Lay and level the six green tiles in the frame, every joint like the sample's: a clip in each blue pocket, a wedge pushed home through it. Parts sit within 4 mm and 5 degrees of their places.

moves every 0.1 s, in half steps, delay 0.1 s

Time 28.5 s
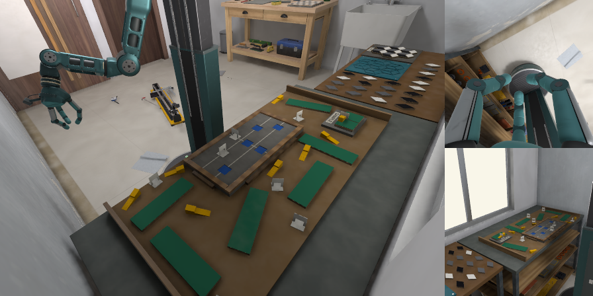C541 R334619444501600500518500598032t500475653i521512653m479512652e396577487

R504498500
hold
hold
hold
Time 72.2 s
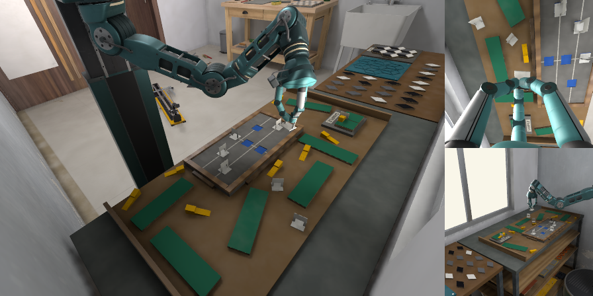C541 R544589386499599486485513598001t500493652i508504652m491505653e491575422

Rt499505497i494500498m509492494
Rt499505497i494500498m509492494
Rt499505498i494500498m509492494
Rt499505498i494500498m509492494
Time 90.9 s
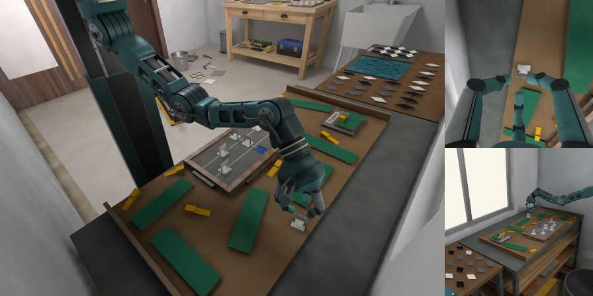C541 R542619330516598489455517587032t500476652i521512652m479512652e473578392

hold
R500500500
hold
hold
R500514502t500505500i496498500m503498500
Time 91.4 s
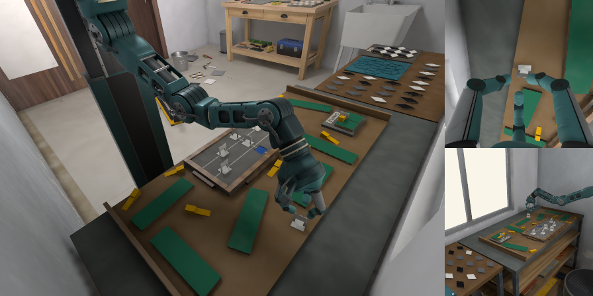C541 R542619330517598490455517587032t500476652i521512652m479512652e473578391

R498528500500502500500
R498538500t500505500i496498500m503498500
R500536500t500505500i496497500m504498500
R500536500t500505500i496497500
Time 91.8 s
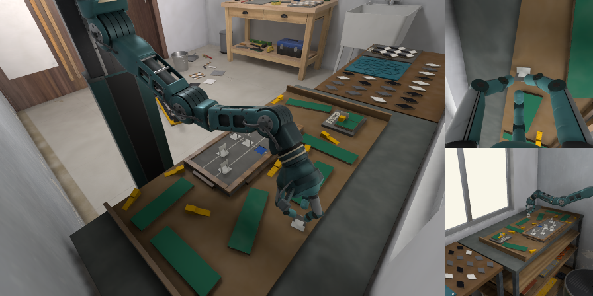C541 R542624330517598490456517588023t500482652i517510653m482510652e473579392

R500530500t500505500i496497500m504498500
R500518500t500505500i495497500m504498500
Rt500505500i495497500m504498500
Rt500505500i495497500m504498500
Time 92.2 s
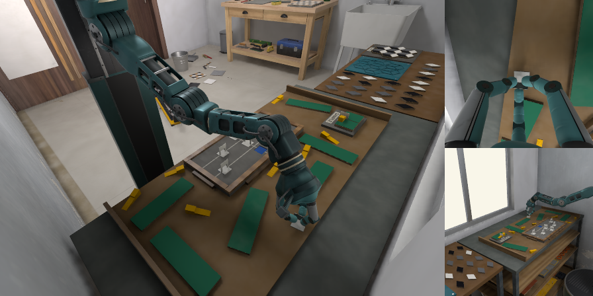C541 R542630330517598489456517588013t500487652i513507653m486508652e472580392

Rt500505500i495497500m504498500
Rt500505500i495497500m504498500
Ri495497499m502499500
Rt500503498i495497497m504498498
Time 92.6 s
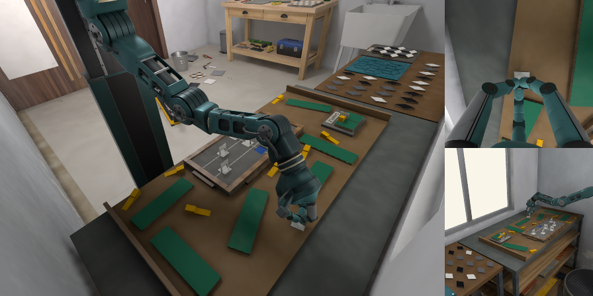C541 R542630330517598489456517588003t500493653i508505654m489506653e472580392

Rt500506496i491495494m508495495
Rt500508495i489493492m511494493
Rt500508495
R500496500t500508496
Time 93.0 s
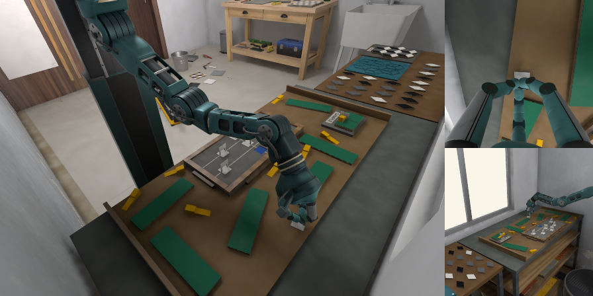C541 R542630330517598489456517588000t500493652i507504652m490505652e472580392

R500472502500502502500i490494494m509495495
R499446506t500507497i491495495m508495496
R495422529498504504500t500506497m507496496
R487418557499506506500i492495495
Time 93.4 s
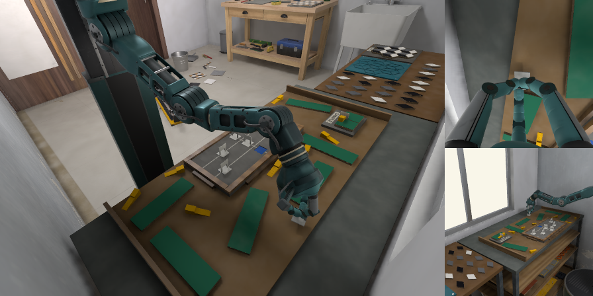C541 R542622331516598489456517588000t500493652i507504653m490506652e473579392

R483442594501508506500m507496496
R477476621501510506500
R472500635501510508500
R473502637501510508500
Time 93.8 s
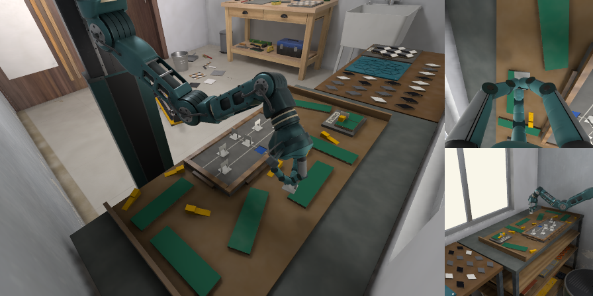C541 R538613351512598487461516591000t500493652i507504653m490506652e473587402

R473502637501508508500i492496496m507496497
R473502637501508508500
R471502639501508508500
R472504635501510508500
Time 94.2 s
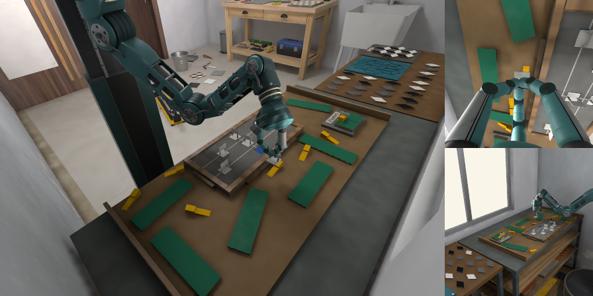C541 R532613378507599487466515593001t500493652i507504653m490506652e471597417

R475518623501510506500
R479536602501508506500
R486552566501506506500
R495554529
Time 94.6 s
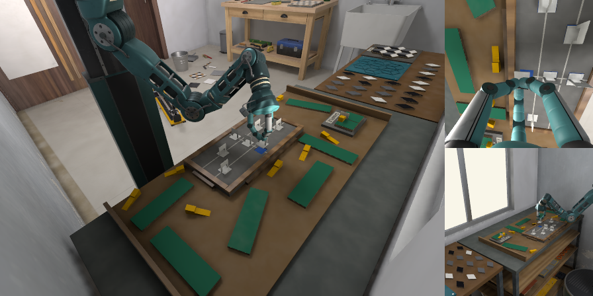C541 R527617402503599486471514595001t500493652i507504653m490506652e469602431

R499536506500502502500t500505497
hold
hold
hold
hold
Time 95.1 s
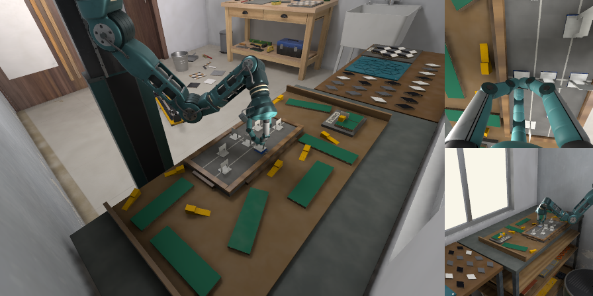C541 R526623403501599486472514595001t500493652i507504653m490506652e466605433

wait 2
R504504498500502502500
R506508497500504504500
R506508497
R506506499
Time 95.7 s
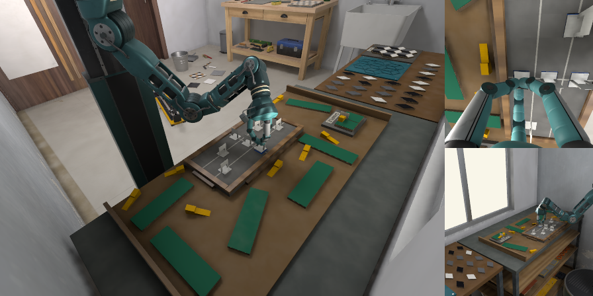C541 R527624403500599486473513595001t500493652i507504653m490506652e466604433

R508504501
R506502501
R500502500499500492500
R494506501501500484500
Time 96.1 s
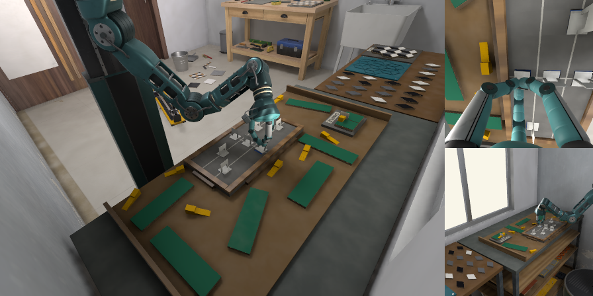C541 R528625403499599486473513595001t500493652i507504653m490506652e467604433

R490508499500500480500
R490508499500500482500
R492506499501500488500
hold
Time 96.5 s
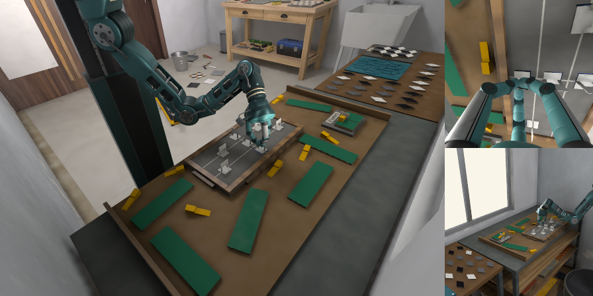C541 R527626403511598486475516595001t500493652i507504653m491505652e461608433

R500502500
hold
hold
R502498500
R502496500
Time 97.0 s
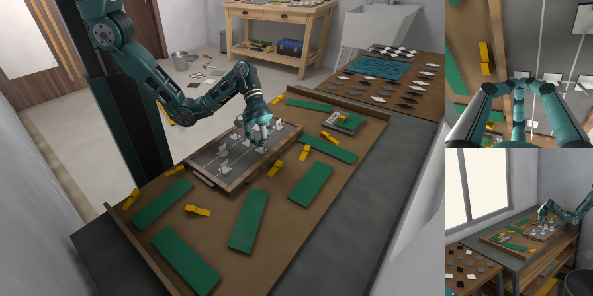C541 R526626403513598486476517596001t500493652i507504653m491505652e460609433

R502496502
R504498504
R502502504
hold
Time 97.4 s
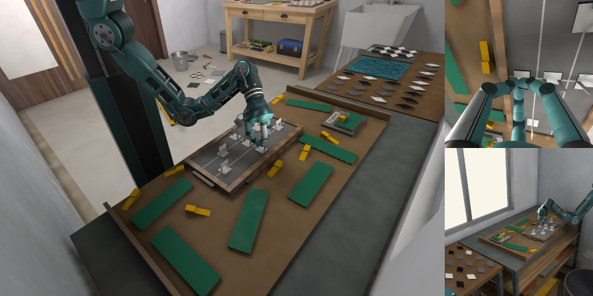C541 R527626403513598486475516596001t500493652i507504653m490506652e461609433

R500504500
R500506498
hold
hold
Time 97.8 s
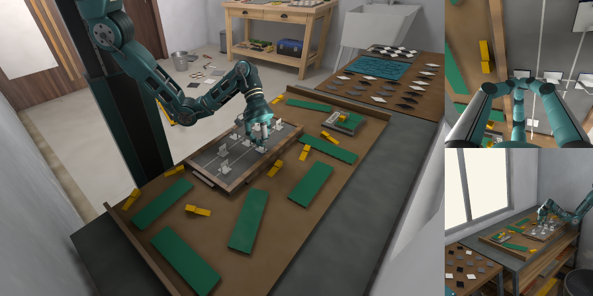C541 R527626403513598486476517596001t500493652i507504653m490505652e460609434

hold
R500500500
R500498500
R500498500
R498498502
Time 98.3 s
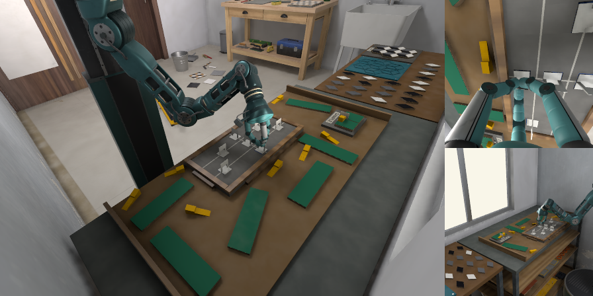C541 R527626403513598486475516596001t500493652i507504653m490506652e460609433

R498500502
R498504500
hold
R500504500
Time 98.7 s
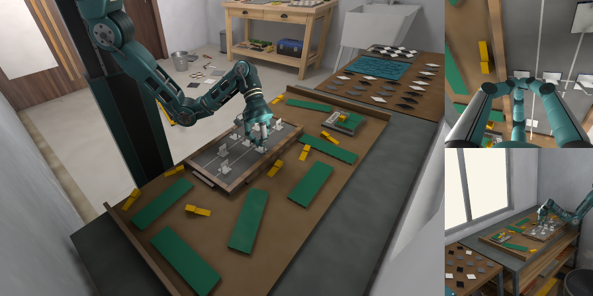C541 R526626403513598486476517596001t500493652i507504653m490506652e460609434

R502504500
hold
hold
R502506500
R502508500
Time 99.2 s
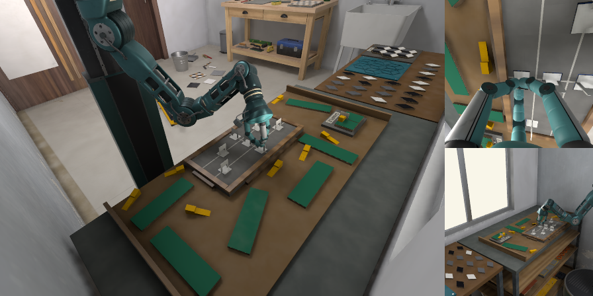C541 R526626403513598486476517596000t500493652i507504653m491505652e460609433

hold
Rm506497497
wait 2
R502502500
hold
R502502500
hold
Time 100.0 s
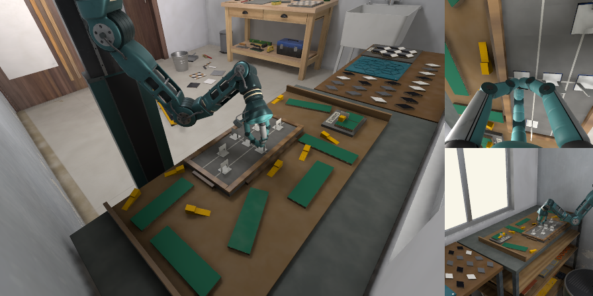C541 R526626403513598486476517596000t500493652i507504653m491505652e460609433

Rt500503498i495497497m504498498
R502504502t500501500i499500500m501500500
R502506502t500499500i501500500m499500500
Rt500498500i501501500m499501500
Rt500498500i502501500m498501500
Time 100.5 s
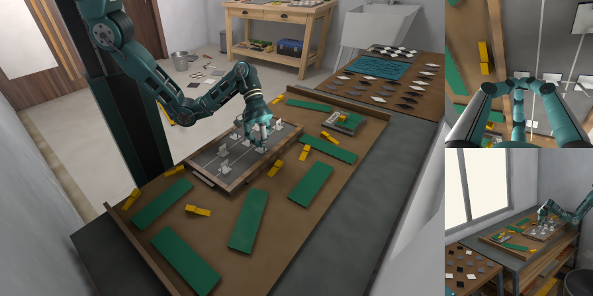C541 R526627403513598486476517596003t500492652i508504653m489506653e460609433

Rt500497500i502501500m498501500
Rt500492500i508505500m494504500
Rt500492500i508505499
Ri506503500m497502500
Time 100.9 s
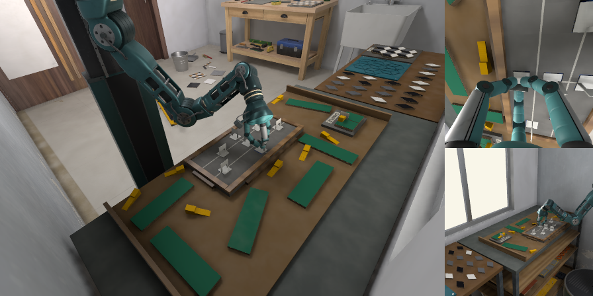C541 R526627403513598486475516596013t500486652i512507653m486508652e460609434

hold
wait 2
R500492500t500495500i504502500m497502500
R500482500t500490500i508505500m492505500
R500474500t500485500i513507500m487507500
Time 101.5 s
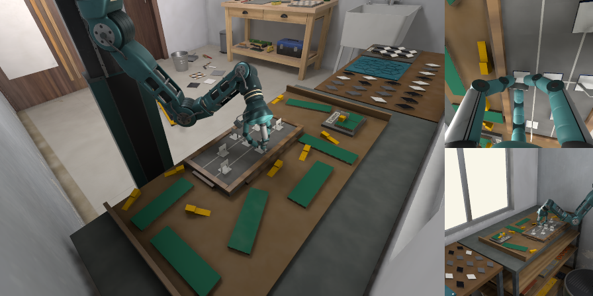C541 R526627403513598486476516596022t500481652i517510653m483510652e460609434

R502470498500498500500t500483500i515509500m485509500
R511466489500492504500t500482500i516509500m484509500
R522464474501486506500t500483500i516509500m484509500
R542466450503476510500t500486500i513508500m486508500
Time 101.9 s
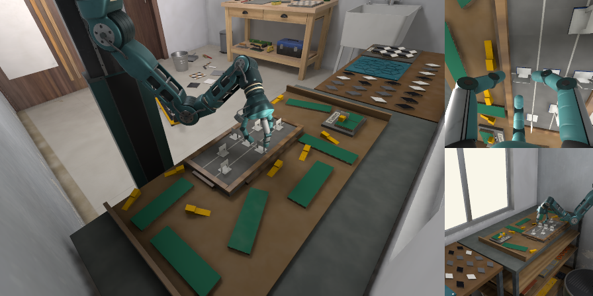C541 R527621403513598486474517595054t500464652i530517653m470517652e463607433

R560468428505464512500m491505500
R572468413507458513500
R578468406507454511500
R574468411509456509500
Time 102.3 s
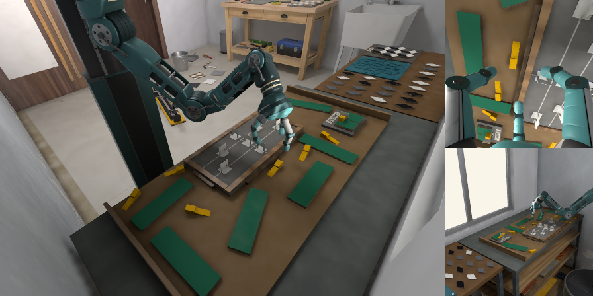C541 R538614390506599492452510587088t500447653i545526653m455526653e474596423

R567472419509460507500
R552478437507470505500
R538484454504478504500
R522492476502488502500
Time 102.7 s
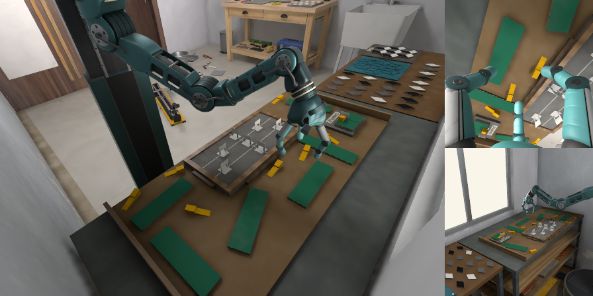C541 R551608374500600499429501571089t500447653i546526653m454526652e483579410

hold
hold
hold
hold
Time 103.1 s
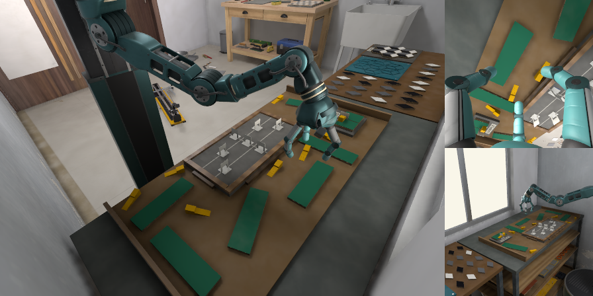C541 R554607371499600500426499567089t500447653i546526653m454526652e485573407

R500510500e498514500
R500526500e498530500
R500544500e498546500
R500548500e498550500
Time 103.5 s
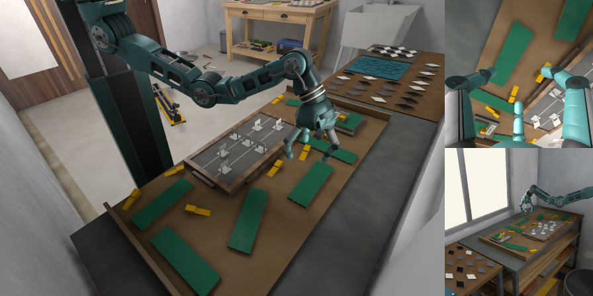C541 R554610371500600500426500567089t500447653i546526653m454526652e485576407

R500548500e500550500
R500536500e500540500
R500520500
hold
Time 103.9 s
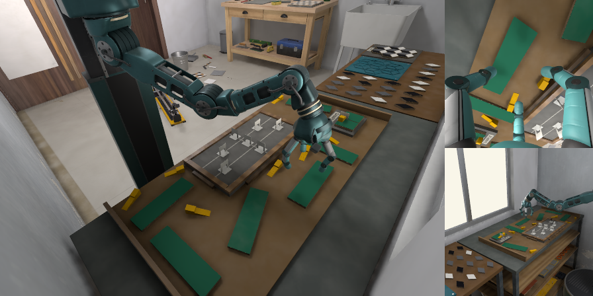C541 R554619371500600500426500567089t500447653i546526653m454526652e485586407

hold
hold
hold
hold
hold
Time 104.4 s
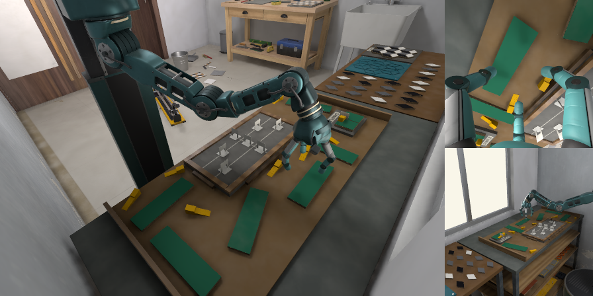C541 R554620371500600500426500567089t500447653i546526653m454526652e485587407

hold
R517512488
R530526481500500498500
R526548481
R513564491
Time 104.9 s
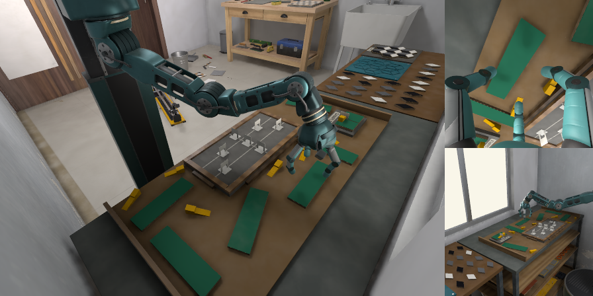C541 R558623368500600500426500567089t500447653i546526653m454526652e486583406

R504566498
R502552500
R502530500
hold
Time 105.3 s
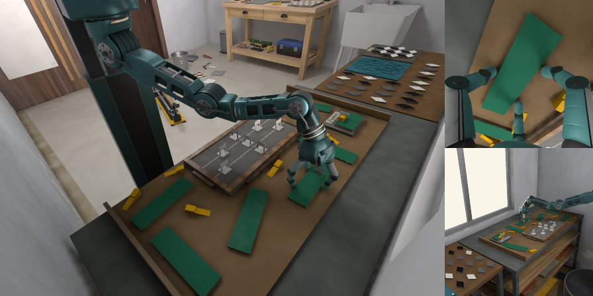C541 R559635368500600500426500567089t500447653i546526653m454526652e486584406

hold
Rt500503500i498499500m502499500
Rt500508500i493496500m507496500
R500502500t500512500i490494500m510494500
Rt500508500i490494500m510494500
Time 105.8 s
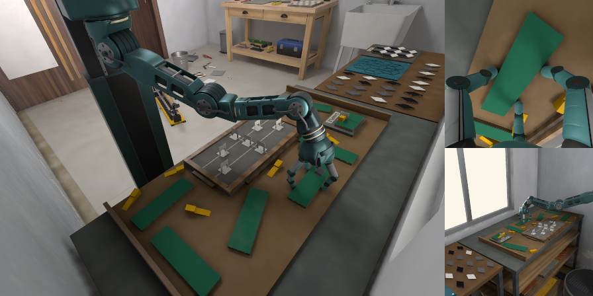C541 R559635368500600500426500567086t500450653i546526653m455526652e486584406

Rt500498500i490494500m510494500
Rt500501500i493496500m507496500
Rt500507499i495497499m505497499
Rt500512498i491495498m508495498
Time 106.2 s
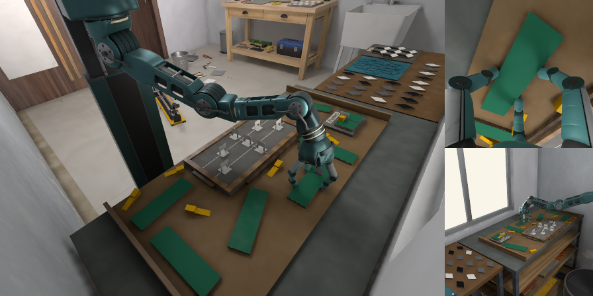C541 R559635368500600500426500567076t500451653i539523653m462522653e486584406

Rt500515497i488493496m512493496
Ri488493497m512493497
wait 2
R500498500
R500496500
R500492500
R500488500
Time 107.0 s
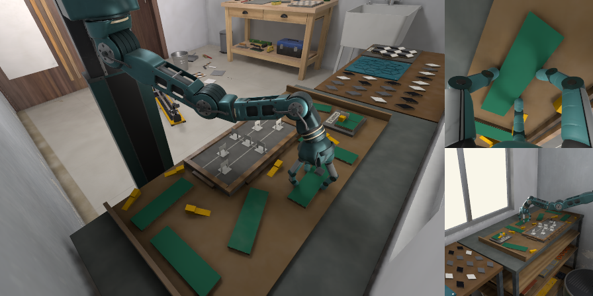C541 R559635368500600500426500567072t500452653i537521652m463521652e486585406

R500484500
R500480500
R498466500500502500500
R494446501502504502500
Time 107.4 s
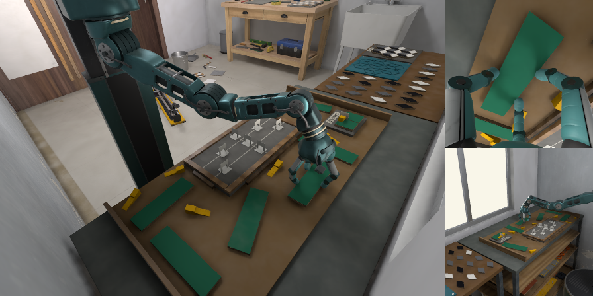C541 R559634368500600500426500567071t500452653i536521652m464521652e486584406

R477430508504510504500
R455428514505514506500
R432454522507514505500
R418482526507514505500
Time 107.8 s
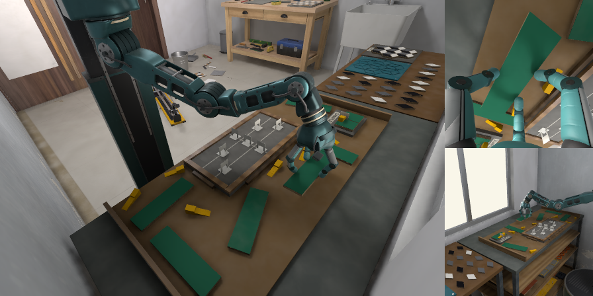C541 R555621369498600502430497571068t500452652i534520652m466520652e486584406

R424500525505512506500
R446502519503510506500
R471502511
R488502505
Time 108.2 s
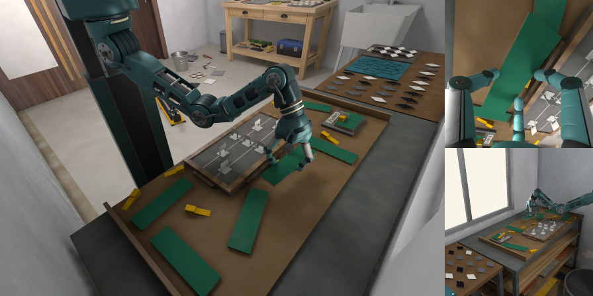C541 R540618374496600506437493577068t500452652i534520652m466520652e481594408

hold
hold
R500496500
R500488500e502488498
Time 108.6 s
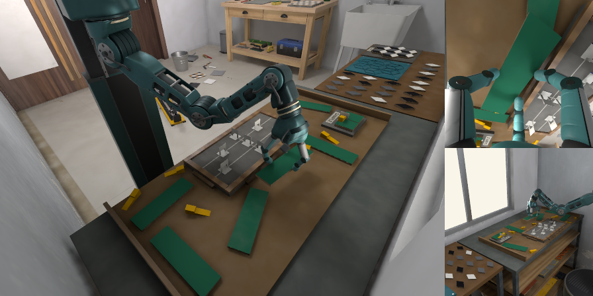C541 R539619374495600506437492577068t500452652i534520652m466520652e480595408

R500476500e500474498
R500460500e500460498
R498448500e502452498
R498440500e504448498
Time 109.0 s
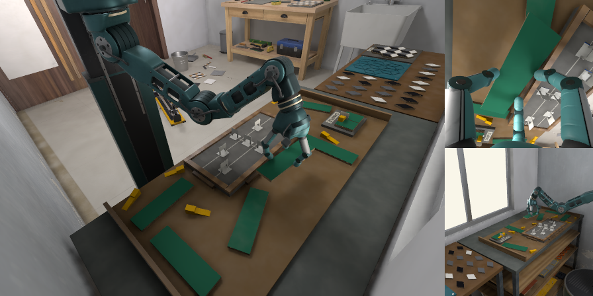C541 R539613374495600506437492577068t500452652i534520652m466520652e480591408

R500444500e504450498
R500454500e502454498
R500458500e500456500
R500456500e500454500
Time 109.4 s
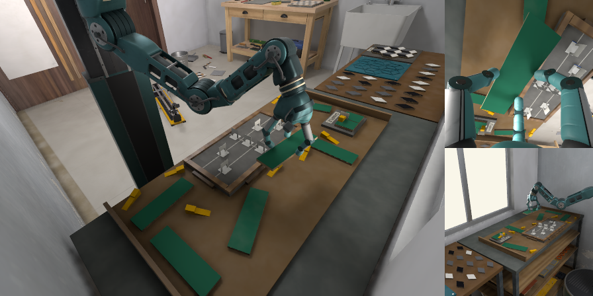C541 R539602374495600506437492577068t500452652i534520652m466520652e481581407

R498454500e500454500
R498460500e498458500
R498474500e496468500
R500490500e498486500
